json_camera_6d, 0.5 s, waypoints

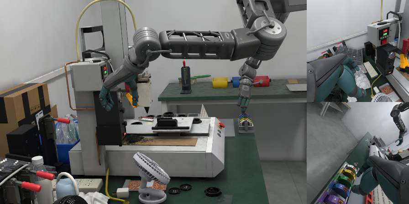R 472 48 1918, -18 96 21, -19 18 -97, 17, tips 15 25 125, 16 70 126, 6 44 72, -10 40 66. L -95 2 1118, 12 83 54, 99 -3 -17, 60, tips 15 -9 125, 21 -84 125, 5 -84 125, -13 -85 122. Base. Camera 629, -7 -97 -24
{"right": {"position": [0.472, 0.048, 1.918], "rotation": [0.966, 0.211, -0.149, -0.187, 0.176, -0.966], "gripper": 0.017, "thumb": [0.015, 0.025, 0.125], "index": [0.016, 0.070, 0.126], "middle": [0.006, 0.044, 0.072], "ring": [-0.010, 0.040, 0.066]}, "left": {"position": [-0.095, 0.002, 1.118], "rotation": [0.121, -0.552, 0.825, 0.985, -0.034, -0.167], "gripper": 0.060, "thumb": [0.015, -0.009, 0.125], "index": [0.021, -0.084, 0.125], "middle": [0.005, -0.084, 0.125], "ring": [-0.013, -0.085, 0.122]}, "base": [0.000, 0.000, 0.000]}

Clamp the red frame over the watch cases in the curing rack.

{"right": {"position": [0.447, 0.035, 1.918], "rotation": [0.854, 0.245, -0.459, -0.500, 0.143, -0.854], "gripper": 0.033, "thumb": [0.015, 0.013, 0.124], "index": [0.015, 0.080, 0.126], "middle": [0.006, 0.043, 0.074], "ring": [-0.010, 0.040, 0.065]}, "left": {"position": [-0.095, 0.002, 1.118], "rotation": [0.121, -0.552, 0.825, 0.985, -0.034, -0.167], "gripper": 0.060, "thumb": [0.015, -0.009, 0.125], "index": [0.021, -0.084, 0.125], "middle": [0.005, -0.084, 0.125], "ring": [-0.013, -0.085, 0.122]}, "base": [0.000, 0.000, 0.000]}
